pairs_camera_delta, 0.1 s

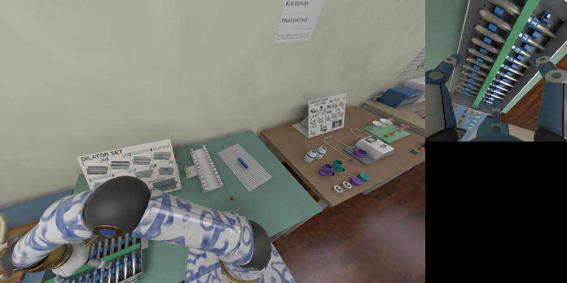R -438 432 518, -1 69 73, 30 70 -65, 127, tips 0 -71 147, 62 35 147, -62 36 147. Base. Camera 769, 0 -72 -70

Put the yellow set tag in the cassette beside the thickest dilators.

position x=+33 y=-24 z=+15 rotation rx=-0.5 ry=+5.4 rz=+5.9 grip=-15 thumb thumb_x=+0 thumb_y=+6 thumb_z=+0 index index_x=-10 index_y=-5 index_z=+0 middle middle_x=+9 middle_y=-5 middle_z=+0
